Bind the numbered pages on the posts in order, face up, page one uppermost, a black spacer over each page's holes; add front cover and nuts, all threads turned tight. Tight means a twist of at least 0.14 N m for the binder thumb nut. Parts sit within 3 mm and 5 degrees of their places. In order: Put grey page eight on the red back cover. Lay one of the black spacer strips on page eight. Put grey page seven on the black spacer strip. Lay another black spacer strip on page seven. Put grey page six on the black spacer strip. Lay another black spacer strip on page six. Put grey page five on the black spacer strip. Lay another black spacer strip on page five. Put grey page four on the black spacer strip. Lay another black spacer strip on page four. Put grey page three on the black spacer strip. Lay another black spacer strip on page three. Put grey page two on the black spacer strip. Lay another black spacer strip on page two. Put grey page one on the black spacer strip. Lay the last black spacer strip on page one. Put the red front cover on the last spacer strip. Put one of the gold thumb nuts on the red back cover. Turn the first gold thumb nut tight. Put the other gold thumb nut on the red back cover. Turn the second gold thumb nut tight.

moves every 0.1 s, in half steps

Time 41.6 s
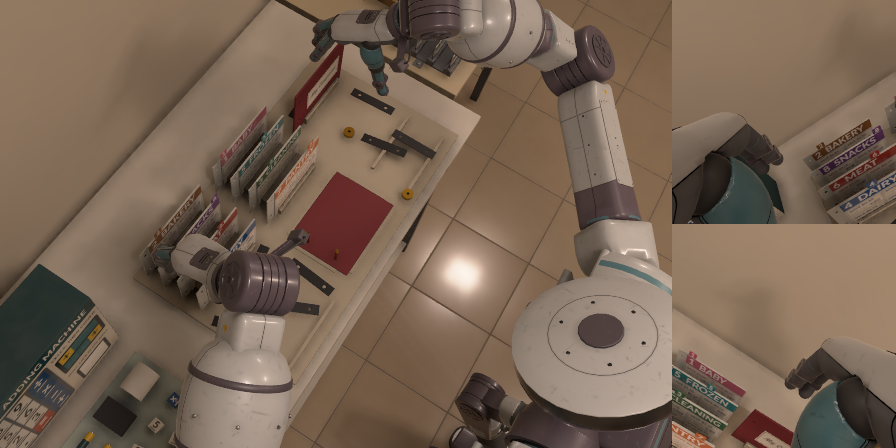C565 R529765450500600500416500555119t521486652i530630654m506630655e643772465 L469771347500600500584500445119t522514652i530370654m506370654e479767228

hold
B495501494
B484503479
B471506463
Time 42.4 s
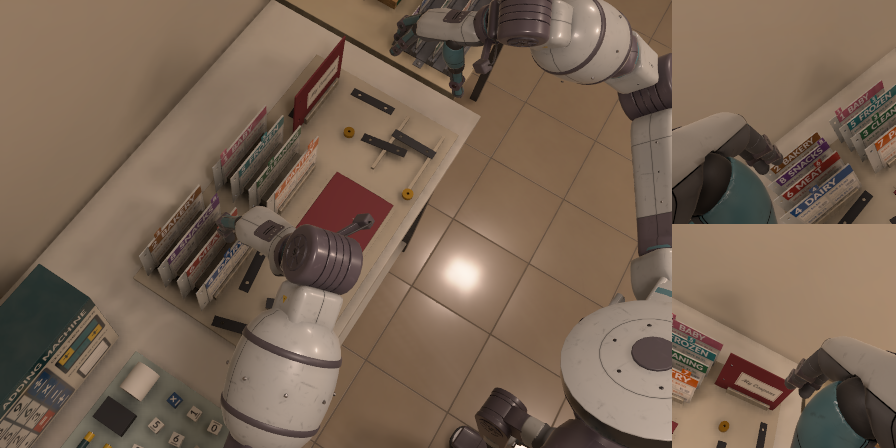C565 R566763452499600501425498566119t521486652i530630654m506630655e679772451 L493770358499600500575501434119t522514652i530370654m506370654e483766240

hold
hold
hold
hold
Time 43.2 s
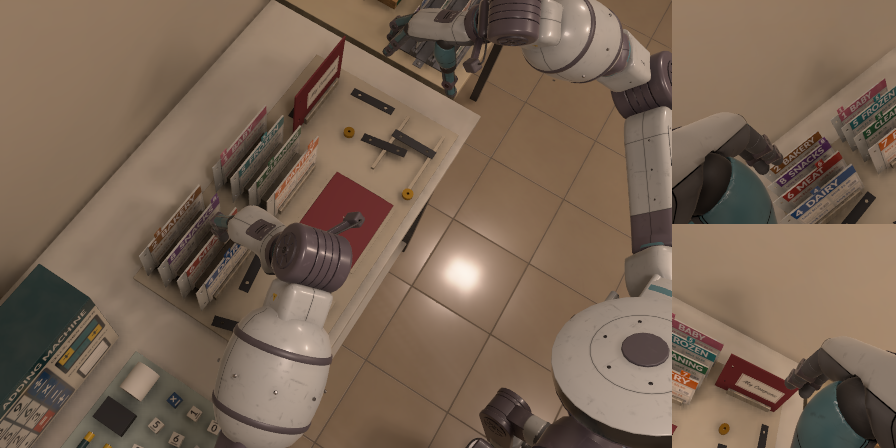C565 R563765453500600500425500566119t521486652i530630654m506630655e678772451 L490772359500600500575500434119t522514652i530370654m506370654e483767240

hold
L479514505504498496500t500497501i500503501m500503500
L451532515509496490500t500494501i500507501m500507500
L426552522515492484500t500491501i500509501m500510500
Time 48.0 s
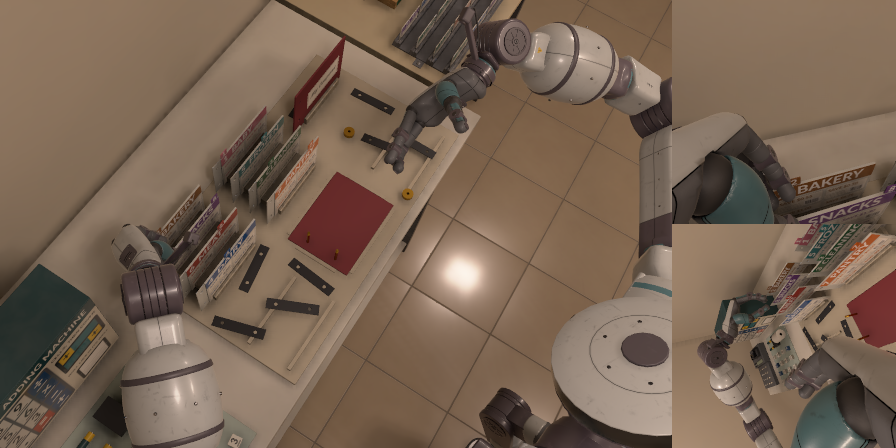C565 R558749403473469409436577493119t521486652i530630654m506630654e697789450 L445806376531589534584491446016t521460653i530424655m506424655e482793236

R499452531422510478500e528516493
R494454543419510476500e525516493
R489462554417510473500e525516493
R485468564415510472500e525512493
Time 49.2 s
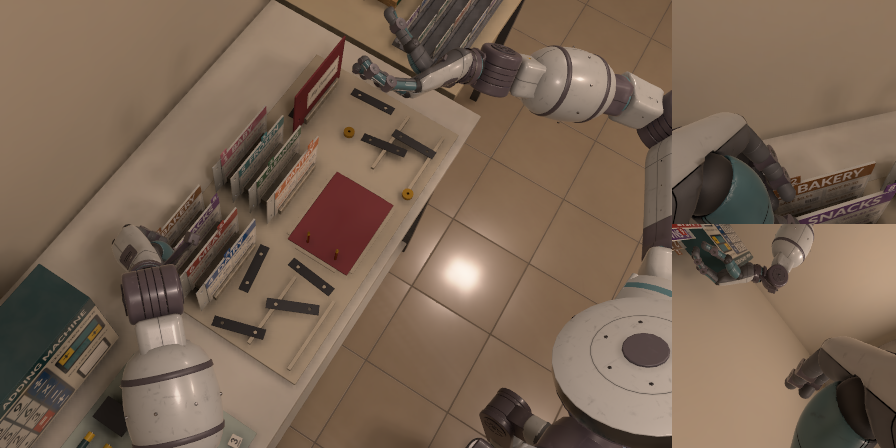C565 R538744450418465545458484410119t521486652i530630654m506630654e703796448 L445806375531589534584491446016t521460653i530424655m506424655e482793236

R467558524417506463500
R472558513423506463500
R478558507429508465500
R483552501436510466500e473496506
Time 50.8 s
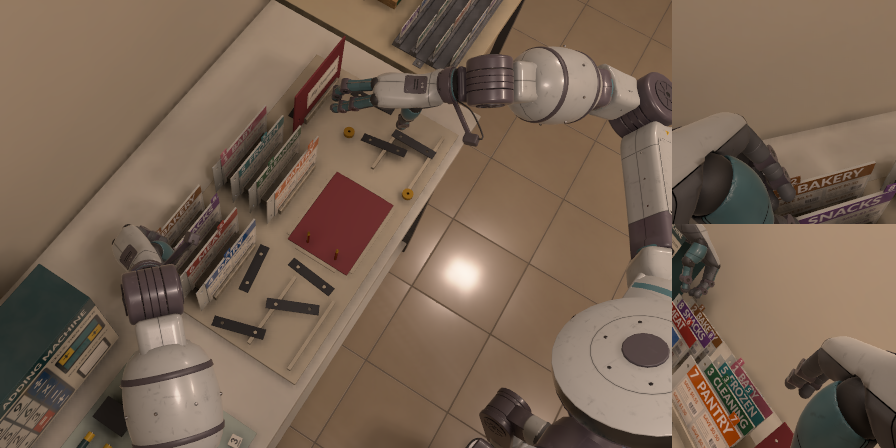C565 R542785439469593521406466509119t521486652i530630654m506630654e685790452 L445806375531589534584491446016t521460653i530424655m506424655e482793237

R527516476479516478500
R526514477481516480500
R524512479482516481500
R525510482486514482500e480496501
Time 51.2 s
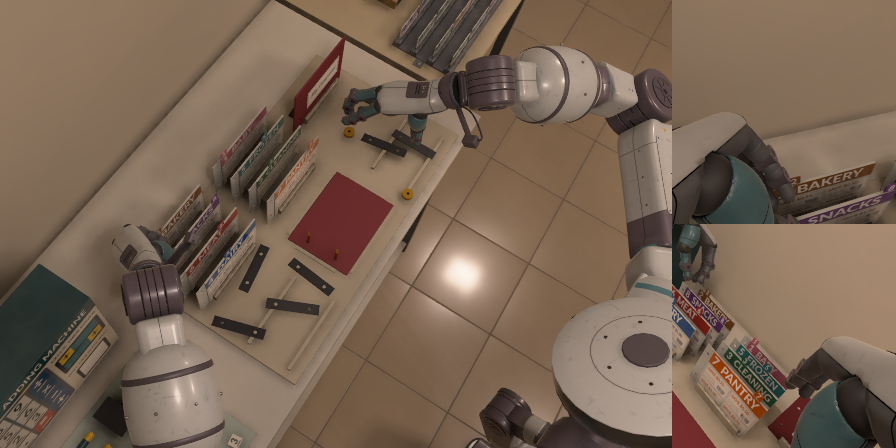C565 R548789434484598510405482525119t521486652i530630654m506630654e682788452 L445806375531589534584491446016t521460653i530424655m506424655e482793237

R523506483488514484500
R522506485489512485500
R519504488491510486500
R516504488492510488500
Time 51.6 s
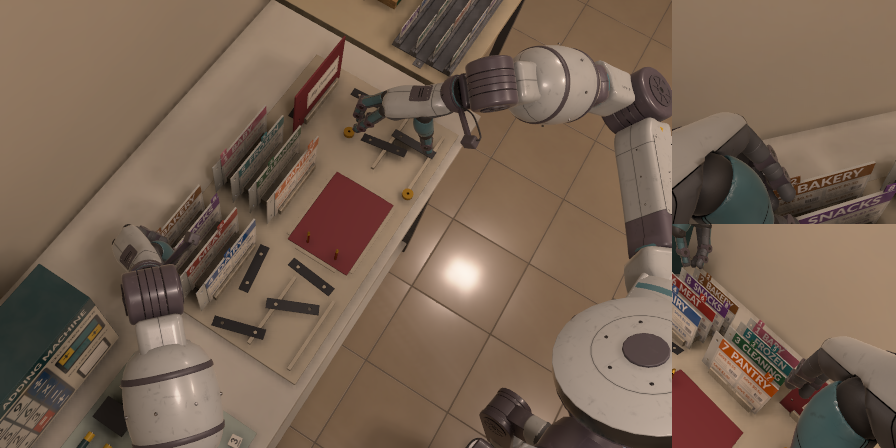C565 R552790431493600504406492533119t521486652i530630654m506630654e679787452 L445806375531589534584491446016t521460653i530424655m506424655e482793236

R514504491494508492500
R512502492495506493500
R511500494497506494500
R507500495498504496500
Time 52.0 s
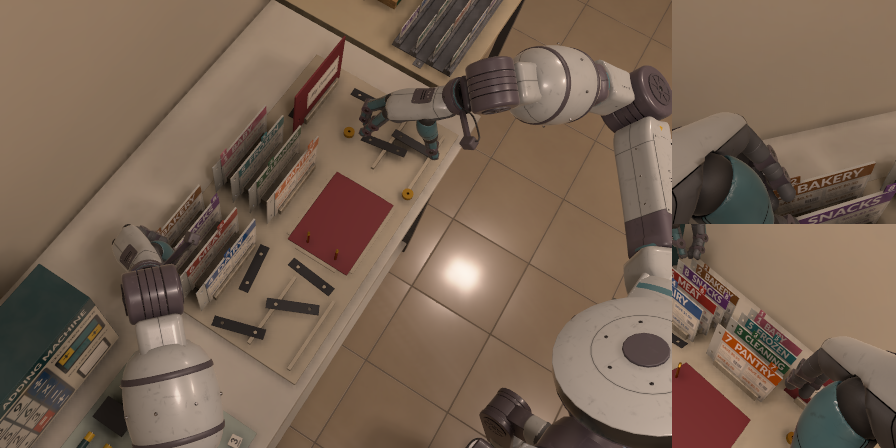C565 R556790428499600500408499539119t521486652i530630654m506630654e678786452 L445806375531589534584491446016t521460653i530424655m506424655e482793236

hold
R500500500499500499500
hold
hold
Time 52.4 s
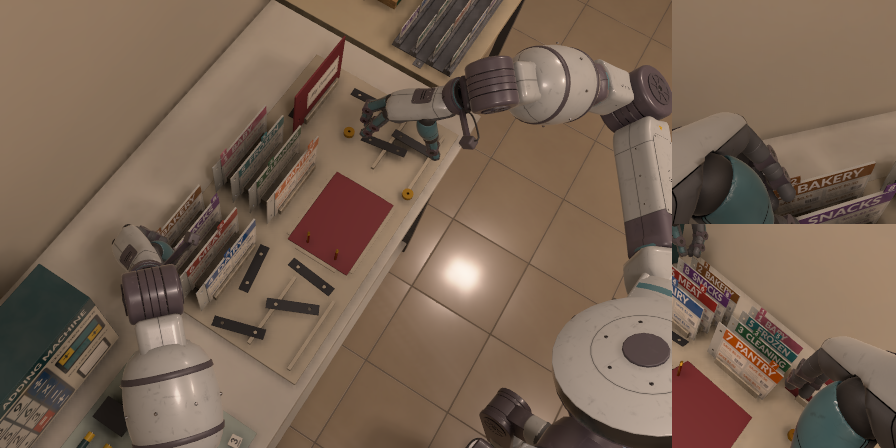C565 R556790428500600500408500539119t521486652i530630654m506630654e678786452 L445806375531589534584491446016t521460653i530424655m506424655e482793236

L503516503
L506530505
L506540505
L502540504
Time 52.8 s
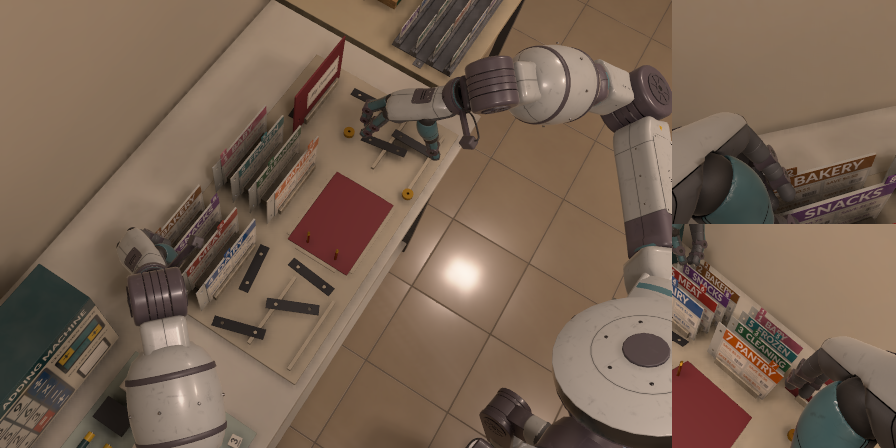C565 R556790428500600500408500539119t521486652i530630654m506630654e678786452 L446812376531589534584491446016t521460653i530424655m506424655e482795236

L500540500
L499536499
L500520500
L500508500
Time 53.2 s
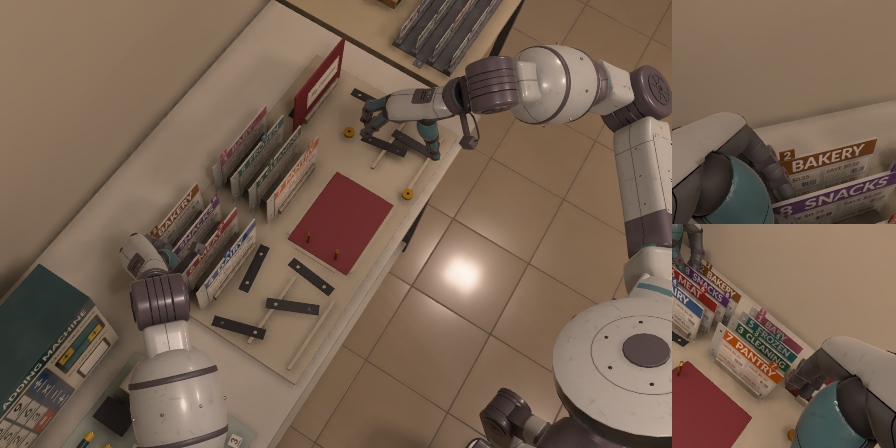C565 R556790428500600500408500539119t521486652i530630654m506630654e678786452 L446818376531589534584492446015t521460653i530424655m506425654e482798235

hold
hold
R483498480503498506500 Lt500498500i500502500m499501500
R465496458505496513500 Lt500495500i500505500m500504500
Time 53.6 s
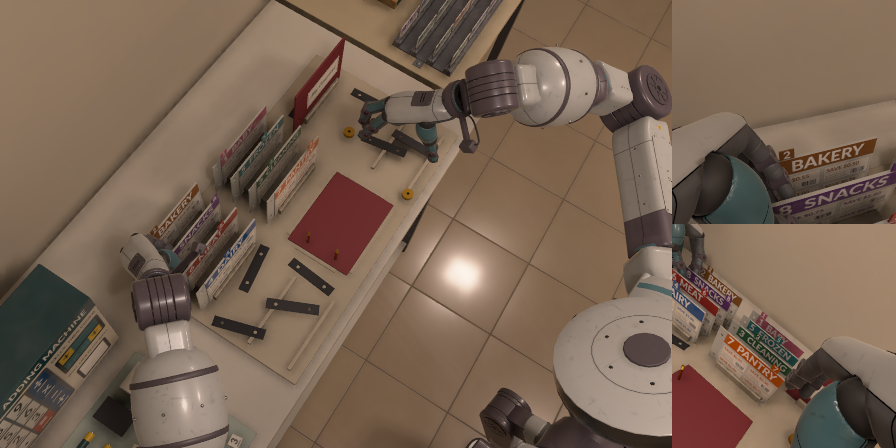C565 R555790427498600501408498538119t521486652i530630654m506630654e677786452 L446818376530589534584492446014t521460653i530424655m506425654e482798235

R449496437505494518500 Lt500495500i500505500m500504500
R443494426508492521500 L499502499t500495500i500506500m500504500
R438494422508490524500 Lt500496500i500506500m500504500
R438494420507490525500 Lt500496500i500506500m500504500
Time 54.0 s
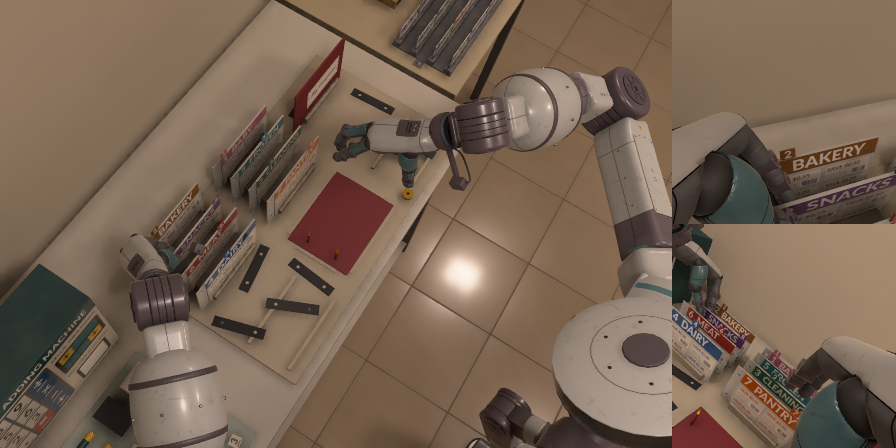C565 R540788410481598506407480532119t521486652i530630654m506630654e667788453 L446819376531589534584492446003t521454654i530432655m506430655e482798235

R439494421507492525500e442512496 Lt500498499i500502499m500500499
R443494426508492524500e443506494 L500496500t501493497i500503498m500501499
R452496440507492519500 L500482500t501488496i500506497m500502499
R467498456504494514500 L500460500m500503499
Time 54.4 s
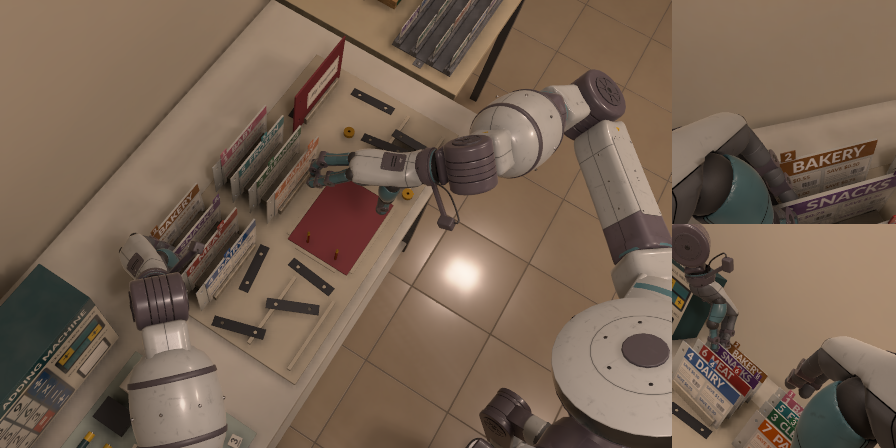C565 R529787397467594510410466526119t521486652i530630654m506630654e654790452 L446817376531589534584491446001t522453653i530432655m506430654e482798235

R482498478 L500430503i500508497e496466510
R495500493500500503500 L501408501m500504498
L503396500
L503396500499500499500
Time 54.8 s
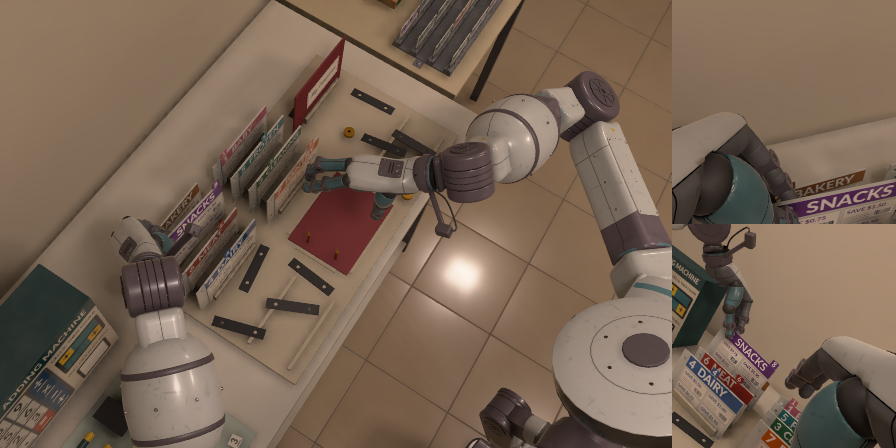C565 R527787394464593510411463525119t521486652i530630654m506630654e651791451 L446797376531589534584491446000t522452653i530432655m506431654e481790238

L514404499495498490500e497452530
L530420497492496482500e499452528
L542450495489494474500
L548484492486492468500
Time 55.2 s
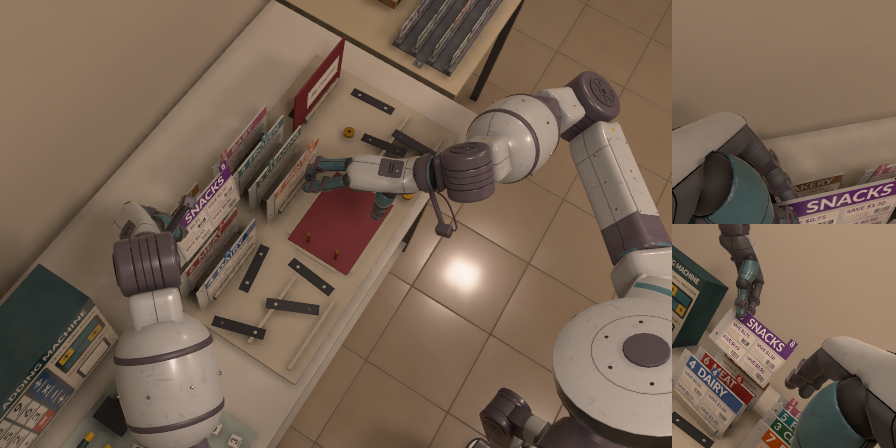C565 R527787394464593510411463525119t521486652i530630654m506630654e651791451 L453783375543585529583475450000t522452653i530432655m506431654e481782244

L552506493486492465500
L553516492486492465500
L553520492484492467500
L553518492484492467500
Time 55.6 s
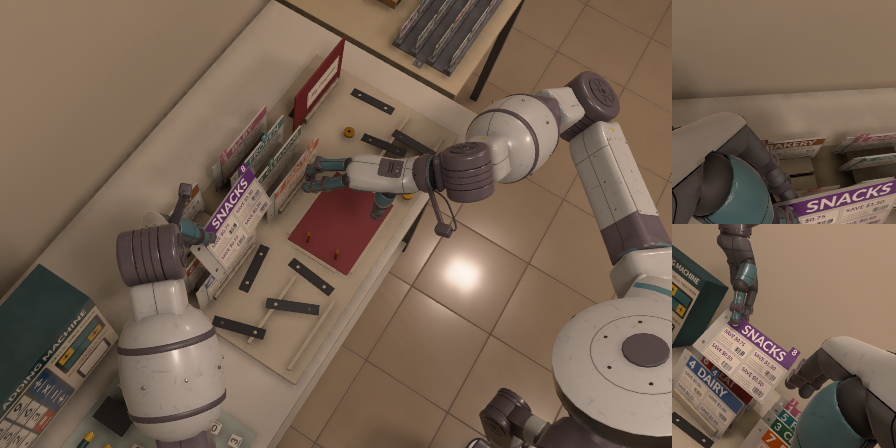C565 R527787394464593510410463525119t521486652i530630654m506630654e652791451 L465785373561575524577451459000t522452653i530432655m506431654e481782247

L553518492484494467500
L553520492486494465500e500508503
L555522493486492465500
L555522490486492465500
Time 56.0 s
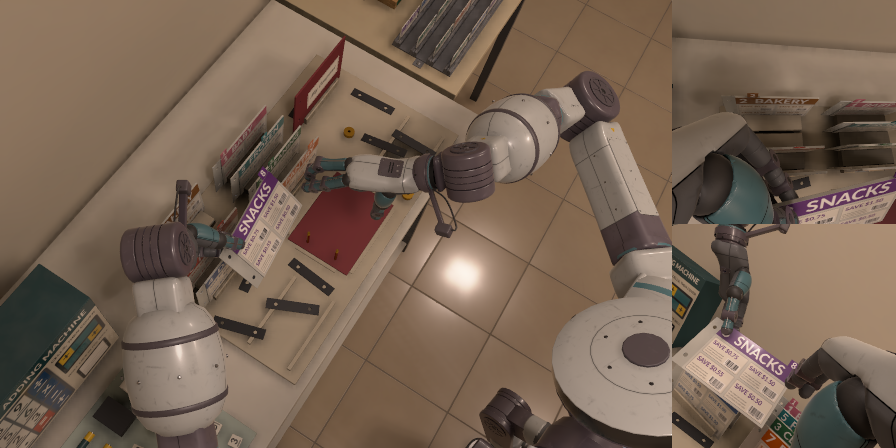C565 R527787394464593510411463525119t521486652i530630654m506630654e652791451 L478788371577561521564429470000t522452653i530432655m506431654e481783249

L556524492486492465500
L553522492484492467500
L555522490484494467500
L556522492486494465500
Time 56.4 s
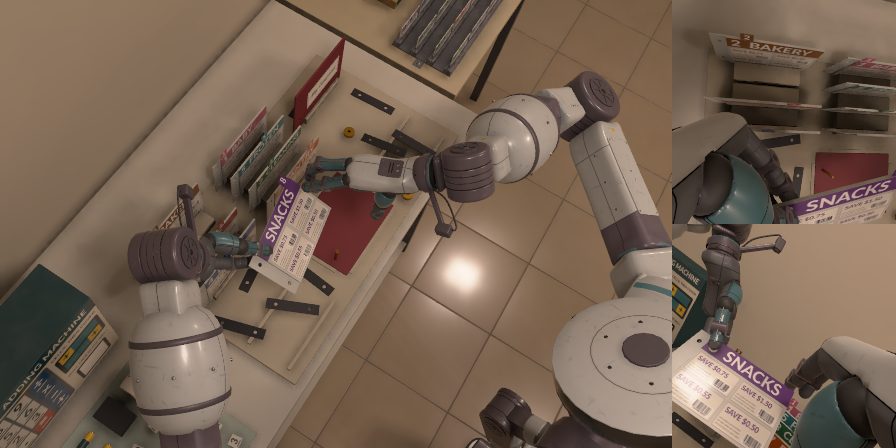C565 R527787394464593510411463525119t521486652i530630654m506630654e652791451 L489792369587545520549415480000t522452653i530432655m506431654e481788249

L555522490487492467500
L552522490486492468500e502524486
L543518491489494474500e501516490
L532514494492496479500e501514490
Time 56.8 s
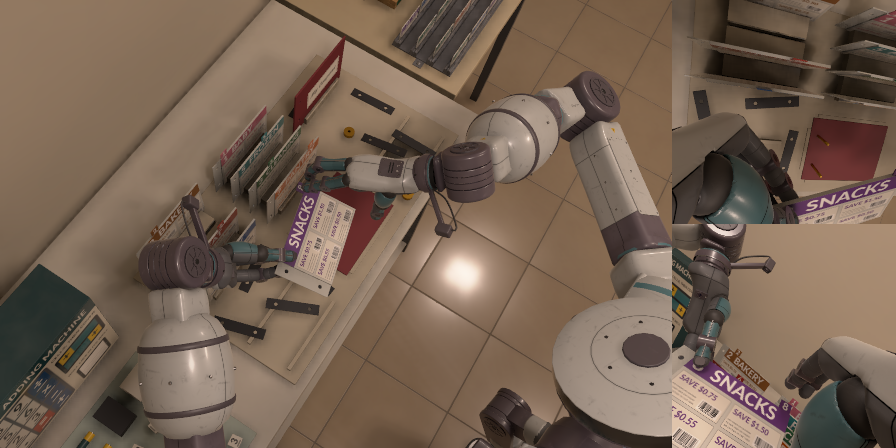C565 R527787394464593510411463525119t521486652i530630654m506630654e652791451 L501795367594526521528404492000t522452653i530432655m506431654e481793246

L517508496
L506504500
hold
hold
R493500481
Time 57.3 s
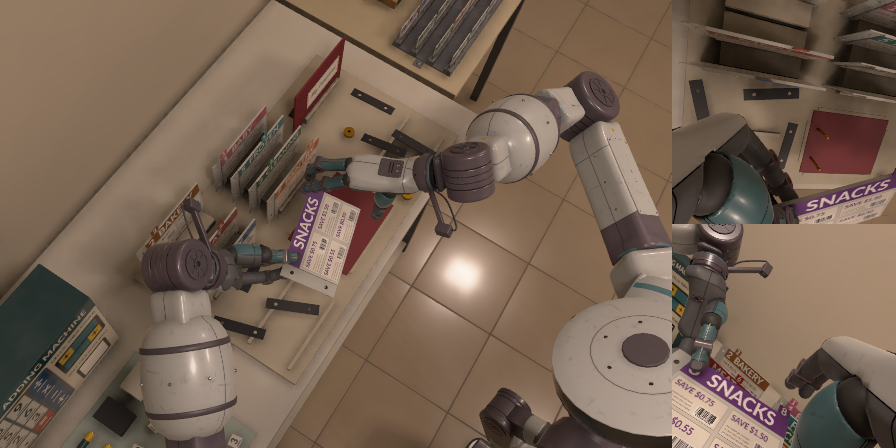C565 R527787394464593510411463525119t521486652i530630654m506630654e652791451 L502796367595523521525403493000t522452653i530432655m506431654e481794246

R485500460499502499500
R476504437500504497500
R472512429e425486481
R470532441501502499500
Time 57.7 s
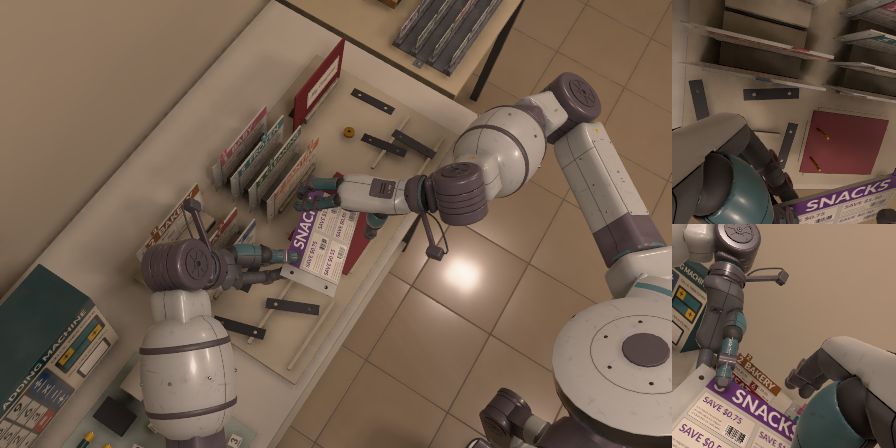C565 R523788385465593510411464526119t521486652i530630654m506630654e639790449 L502796367595523521525403493000t522452653i530432655m506431654e481794246

R471550463499502499500
R477554487
R484540499
R493522502
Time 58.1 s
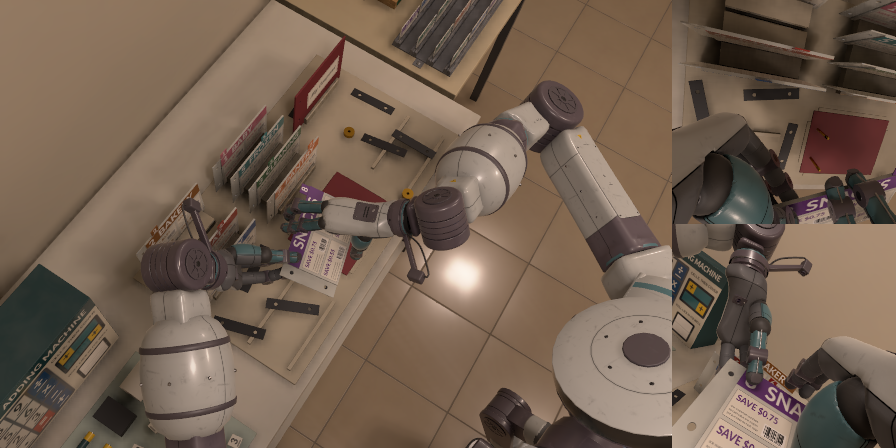C565 R517798378466594510411465528119t521486652i530630654m506630654e633795446 L502796367595523521525403493000t522452653i530432655m506431654e481794246

hold
hold
hold
Rt500502501i500499501m500498500
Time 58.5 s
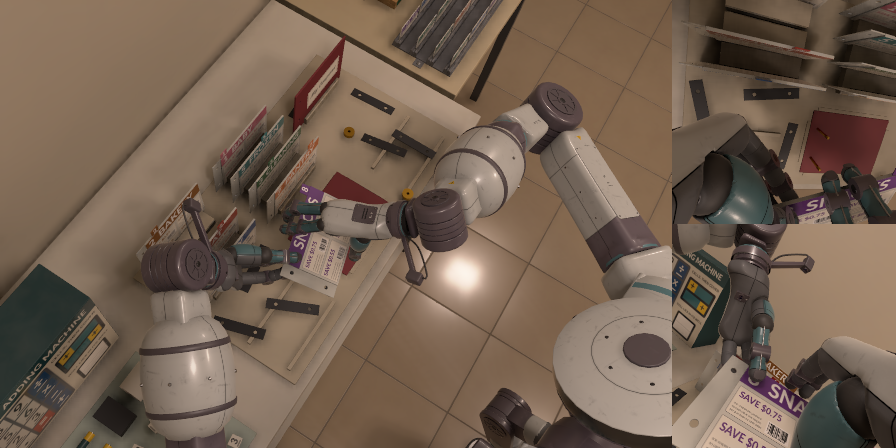C565 R517799378466594510411465527119t521486652i530630654m506630654e633796446 L502796367595523521525404493000t522452653i530432655m506431654e481794245

Rt500505501i500495501m500495500
Rt500508501i500492501m500492500
Rt500507501i500491500m500490500
Rt500502500i500505498m500497500
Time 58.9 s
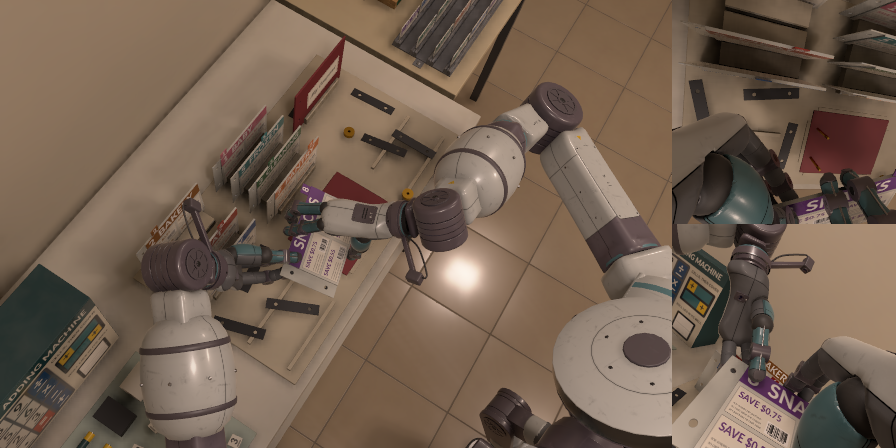C565 R517799378466594510411465527108t522492653i530621656m506621654e633796446 L502796367595523521525403493000t522452653i530433654m506431654e481794246

Rt500506501i500503499m500502500
Rt500510502i500500501m500501500
R500500500t500513503i500494502m500498500 L500500500
hold
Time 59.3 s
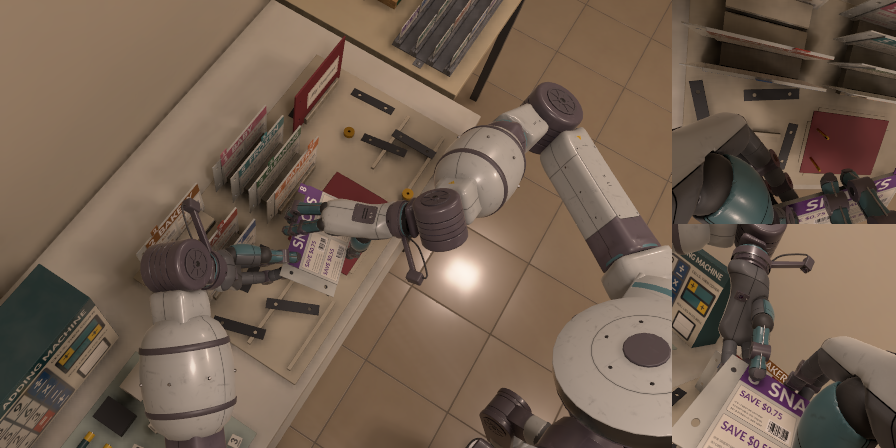C565 R517799378466594510411465527107t521496654i530624655m506623654e633796446 L502796367595523522525403493000t522452653i530433654m506431654e481794246

Rt501512501i500493501m500495500
Ri500494501
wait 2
Lt501492498i499506498m501502499
R500500500 L500500500t500497499i500502499m500501499
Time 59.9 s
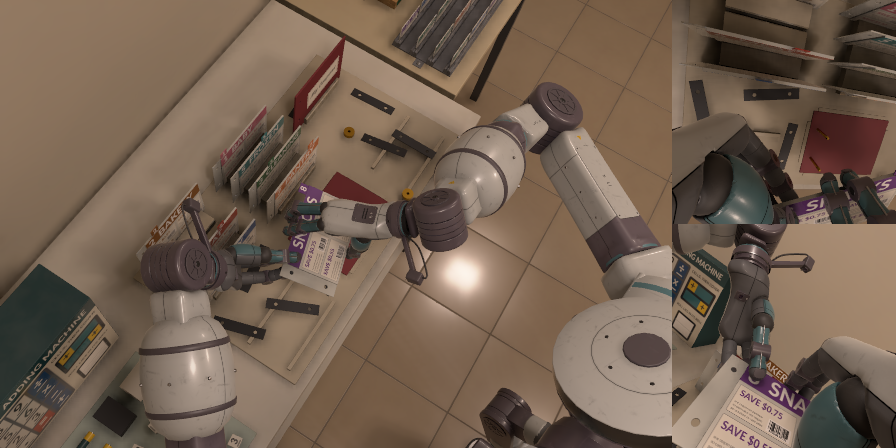C565 R517799378466594510411465527106t521496653i530623655m506622654e633796447 L502796367595523522525403493001t522453653i530432655m506431654e481794246

Lt500501500i500499500m500499500
L500500500
Lt500501500i500499500m500499500
Li500499500m500499500
Lt500503500i500497500m500497500
Lt500505500i500494500m500495500
Lt500505500i500494500
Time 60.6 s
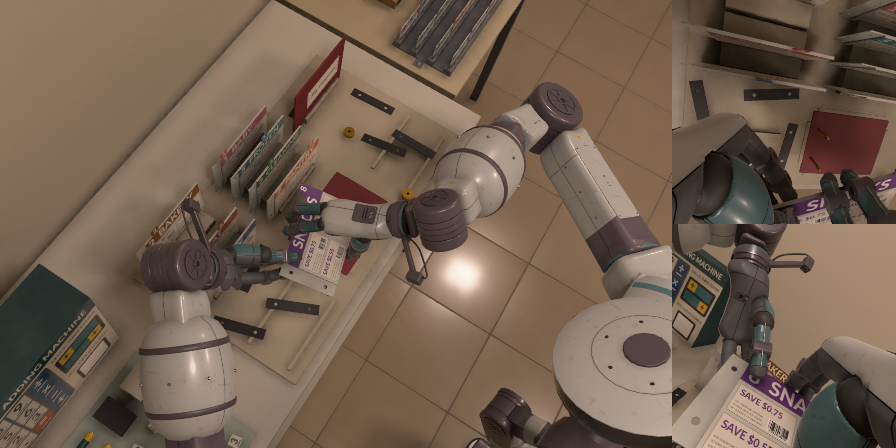C565 R517799378466594510411465527106t521497653i530623655m506622654e633796446 L502796367595523521525403493009t521457653i530428655m506427654e481794246

Lm500497501
hold
hold
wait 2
L494498497
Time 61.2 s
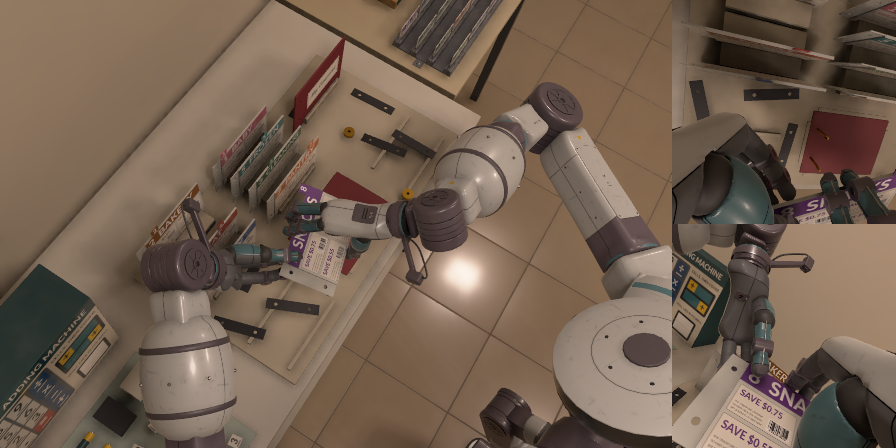C565 R517799378466594510411465527106t521497653i530623655m506622654e633796446 L502796367595523521525403493016t521460653i530424655m506424655e481794246

L474494493
L453488487502500504500
L445486483508504515500
R500502503 L452486481511508526500
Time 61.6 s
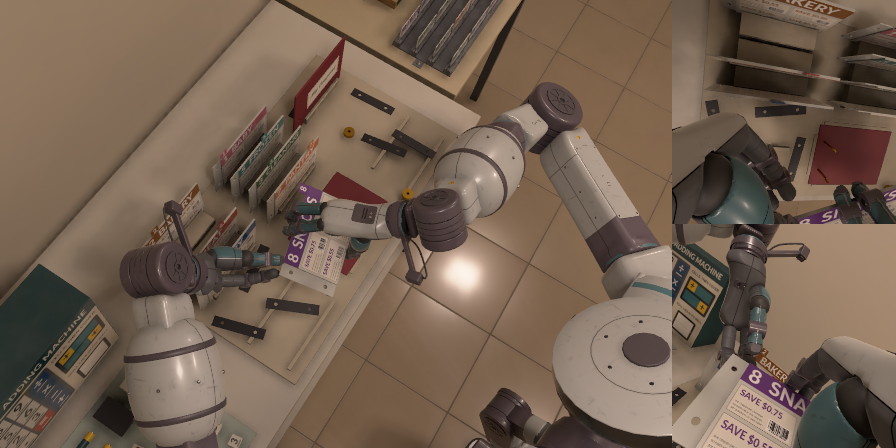C565 R517799378466594510411465527106t521497653i530623655m506622654e633796446 L492794364593529521532406489016t521460653i530424655m506424655e481792245

R508514518500506494500 L465488482513508531500
R516530539497512489500e525498509 L477490484513508533500
R523546558492516482500e537506512 L481494485513508533500
R525554571491518481500e537512509 L481494485514508532500
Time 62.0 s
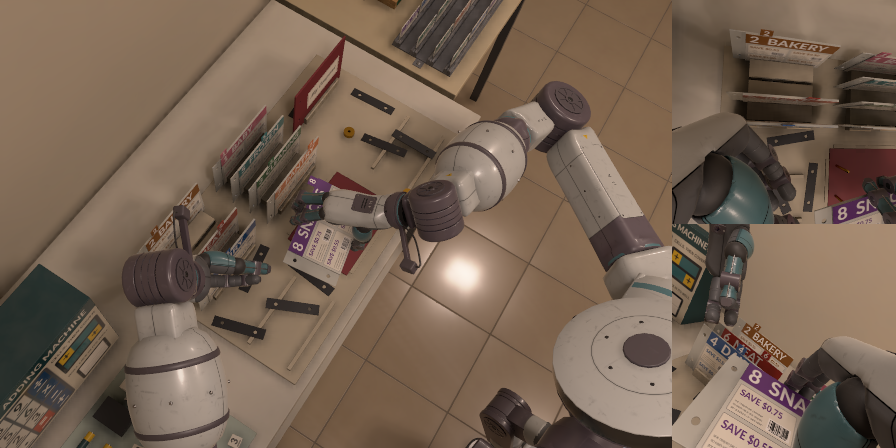C565 R520805386474596509410472535106t521497653i530623655m506622654e638796448 L487793360586547519550416479016t521460653i530424655m506424655e481789241

R526560575490520478500e536516508 L482494484514506532500
R526560575490520478500e539512508 L482494484514506532500
R526556575492520476500 L484492482514508532500
R527556568492518479500 L485496484514508532500
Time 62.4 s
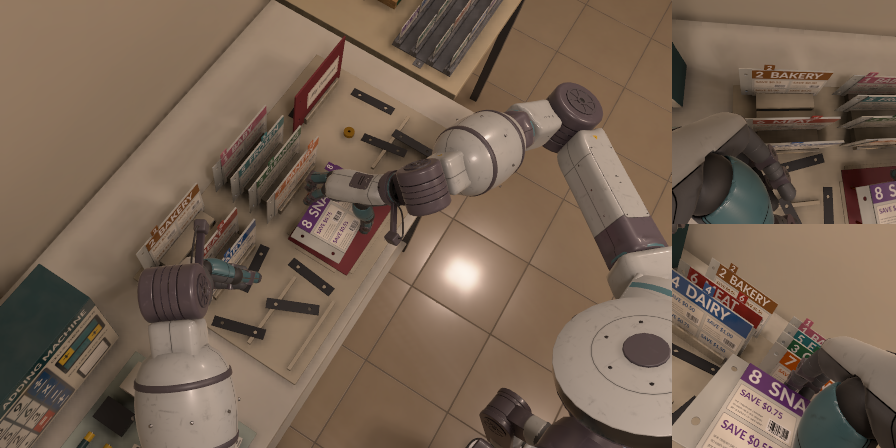C565 R527818402491599504414490549106t521497653i530623655m506622654e646799450 L482792357574564520566433468016t521460653i530424655m506424655e482788233

R519550550495514485500 L484496485514508532500
R509542529498508493500 L484496485514508532500
R503524511500504497500 L484496482514508532500
R501508501 L485496481514506532500e512496451
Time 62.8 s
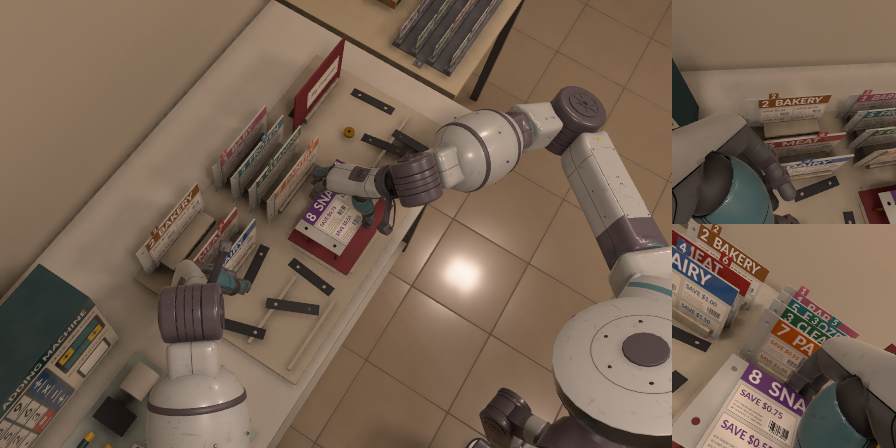C565 R530827409498600502417498556106t521497653i530623655m506622654e650803450 L478792354557579525579457456016t521460653i530424655m506424655e484788225

L485494481514506532500
Rt499511502 L485496481513508531500
L485500484514508529500
L487502485514508529500
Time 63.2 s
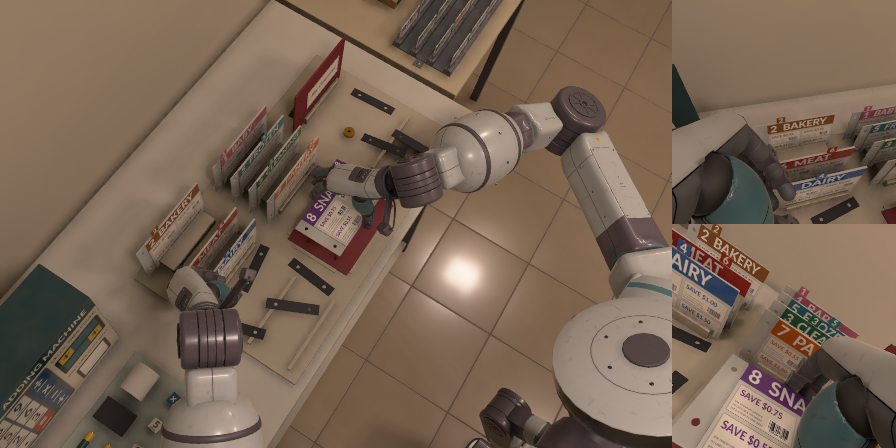C565 R530827409498600502417498556106t521496654i530623655m506622654e649803450 L474792351541586530583478449016t521460653i530424655m506424655e487788215

L489510488510506522500
L494518492506502514500
L497516497505500507500
hold
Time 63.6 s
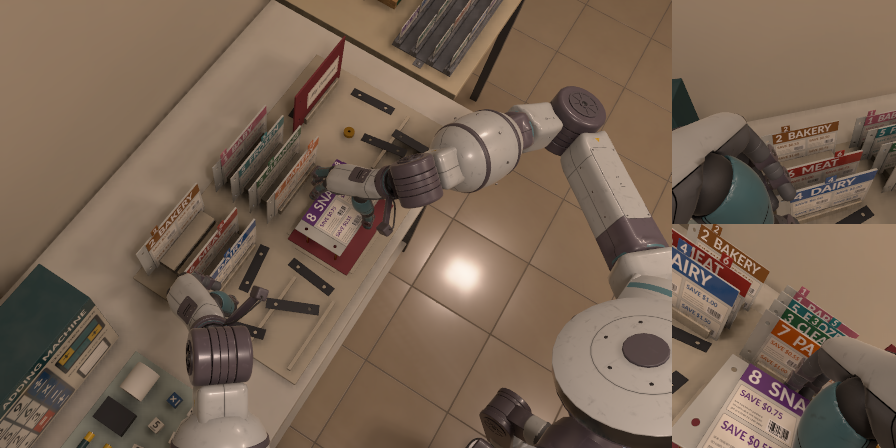C565 R530827409498600502417498556106t521496654i530623655m506623654e649803450 L472794349531589534584492446016t521460653i530424655m506424655e489790209

hold
hold
R506502497
R510504495
R508504497
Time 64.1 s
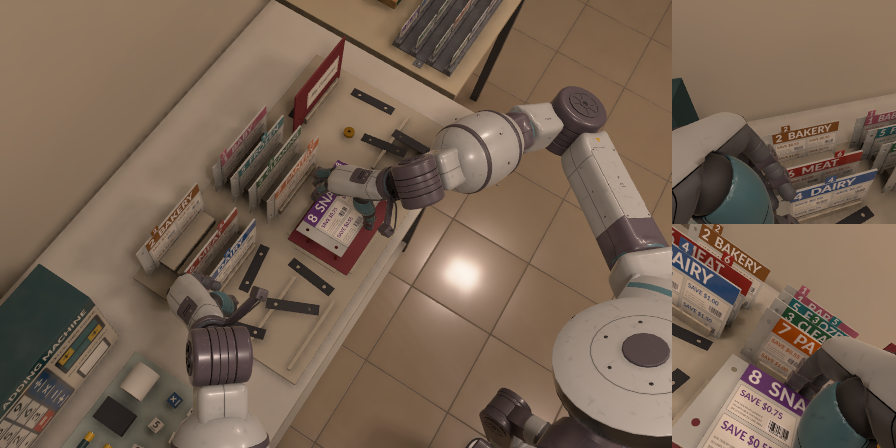C565 R531827409498600502417498556106t521496654i530623655m506623654e650803450 L472794349531589534584491446016t521460653i530424655m506424655e489790209

R503506500
R500508500
R500512500
R500514500
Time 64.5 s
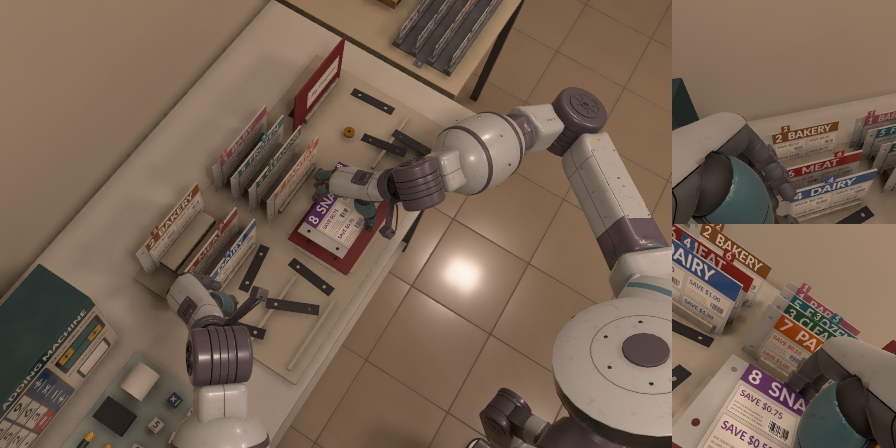C565 R532829408498600502417497556106t521496654i530623655m506623654e651804450 L472794349531589534584491446016t521460653i530424655m506424655e489790209

R500514500e504500501
R500514503
R499514504
R500510500t501510501m500495501
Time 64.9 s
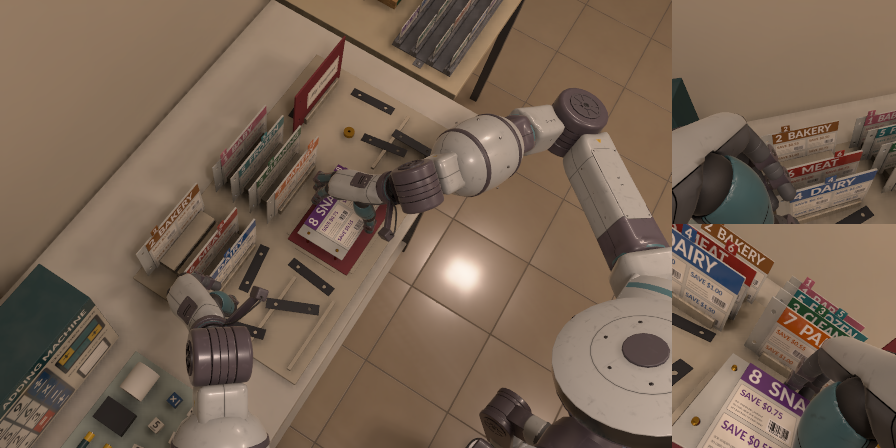C565 R532832409498600502417498556106t521496654i530623655m506623654e651805450 L472794349531589534584491446016t521460653i530424655m506424655e489790209

R503506494
R501508496
R499512501
hold
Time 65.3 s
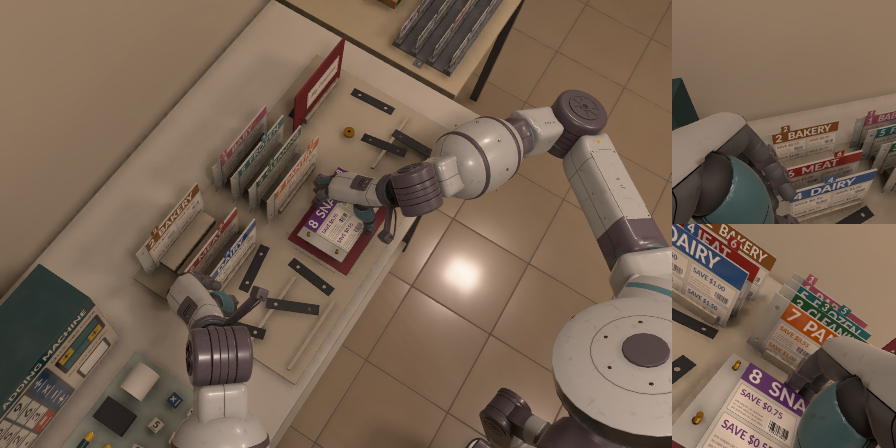C565 R532834408498600502417498556106t521496653i530623655m506622655e652806450 L472794349531589534584491446016t521460653i530424655m506424655e489790209

R500504503
hold
R500500500
R500502500
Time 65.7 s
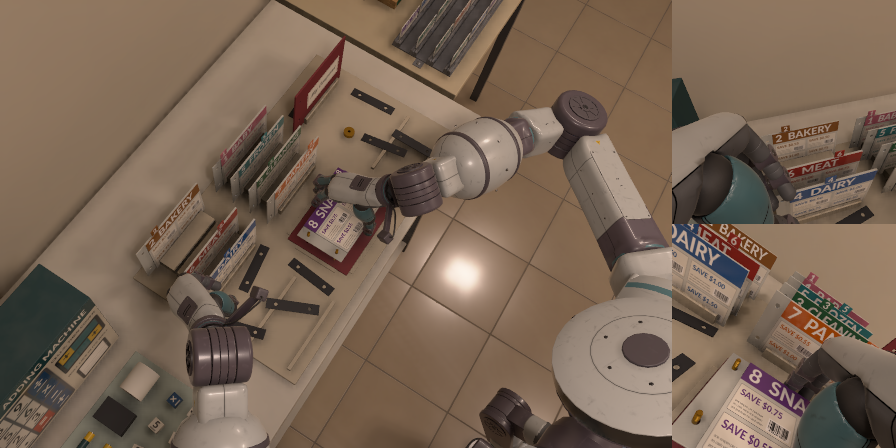C565 R532835408498600502417498556106t521496653i530623655m506622655e652806450 L472794349531589534584491446016t521460653i530424655m506424655e489790209

R500516500
R500530500
R500524500
hold
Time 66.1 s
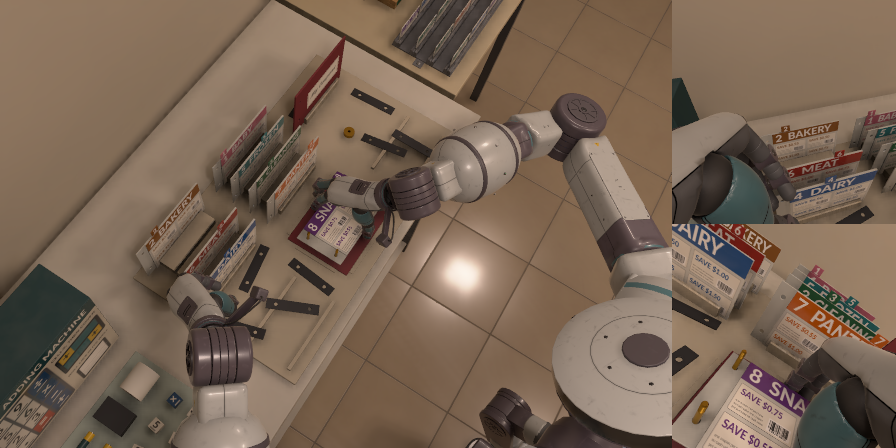C565 R532839408498600502417498556106t521496653i530623655m506622655e653809450 L472794349531589534584491446016t521460653i530424655m506424655e489790209

hold
Rt500508501i500496501m500497500 L510504525
R500498500t500503500i500499500m500499500 L520508556
Rt500499500i500501500m500501500 L530512583e477498571
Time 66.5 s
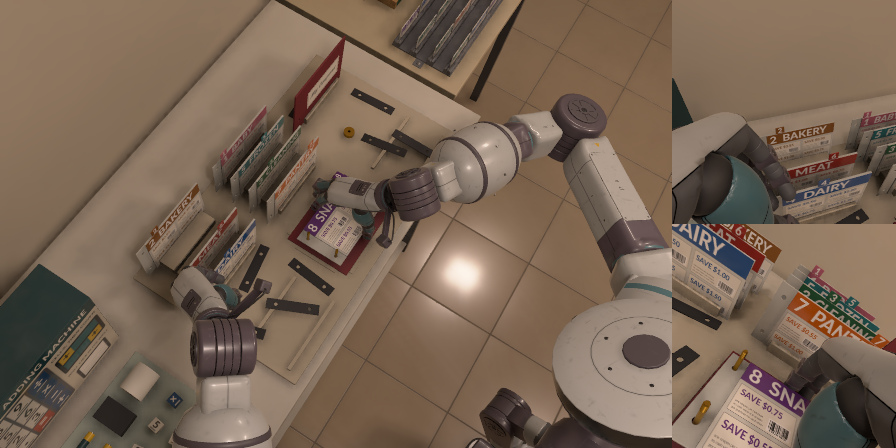C565 R532839408498600502417497556107t521496653i530624655m506623655e652809449 L474795354531589534584491446016t521460653i530424655m506424655e487791214

R500498503 L535512596
Rt500499500i500501500m500501500 L539512600
R500492500m500501500 L538514601
R500468500t500497500i500502499m500503500 L538514601e485502597
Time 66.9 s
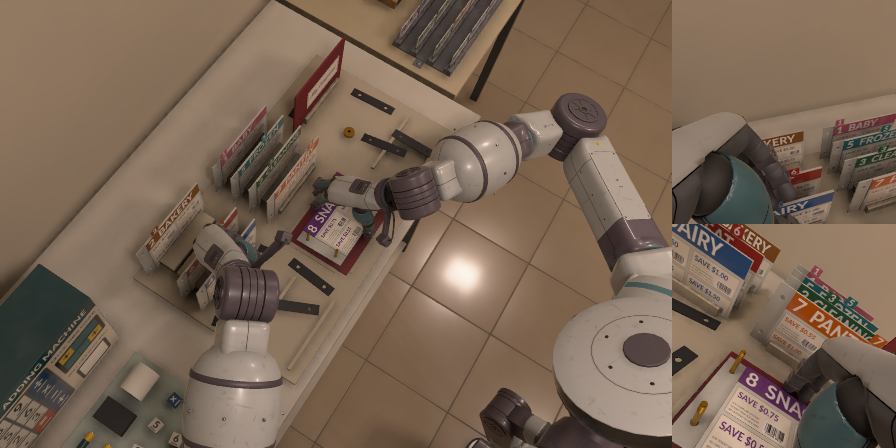C565 R532838408498600502417498556110t521494653i530625655m506624655e652808450 L482798375531589534584491446016t521460653i530424655m506424655e482791234

R500440503t500494499i500503499m500504500 L538514601e489498595
R505418518 L539512600e493500597
R510414539 L539514600e498502598
R516442571499498499500 L539514600e502502596
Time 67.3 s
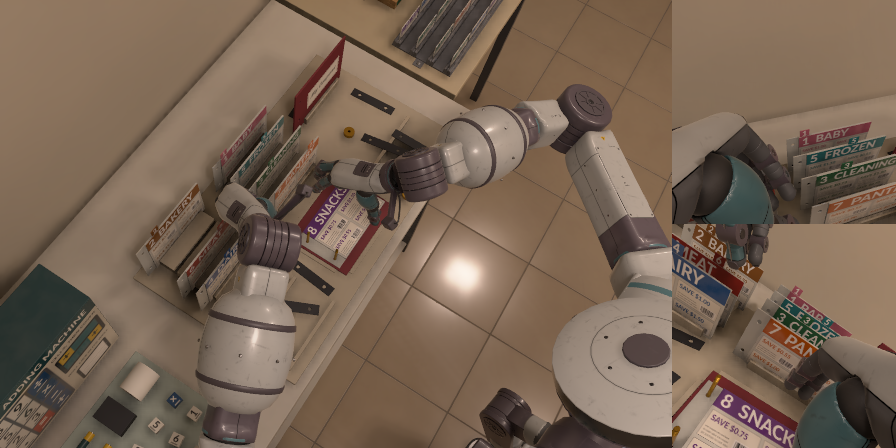C565 R533823413498600502417497556119t521489652i530628654m506628655e653801451 L490801397532589534584491446016t521460653i530424655m506424655e481791255

R523478597 L536516594e506502592
R527502611497496500500t500499500 L526522572e506506565
R525506612 L515524543
R525510609500498500500e565498502 L505518515
